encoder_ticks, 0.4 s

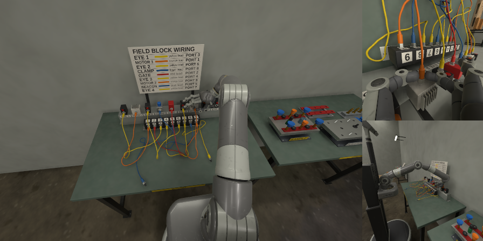R joints 16 60 -7 59 17 96 -153, 749 -53 127, 4 66 -75, 2 75 66, 11, tips 0 -20 157, 30 95 176, 0 14 160, -30 94 176. Torso joints 795. Base. Head -8 47. Camera 19 145 814, 67 -9 -73, -14 -99 0
2228,2730,1974,2720,2239,3136,310,11,0,-20,157,30,95,176,0,14,160,-30,94,176,795,0,0,2048,1958,2584

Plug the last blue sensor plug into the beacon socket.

2228,2731,1974,2720,2238,3136,310,24,0,-25,158,30,119,161,0,22,160,-30,117,163,795,0,0,2048,1958,2584
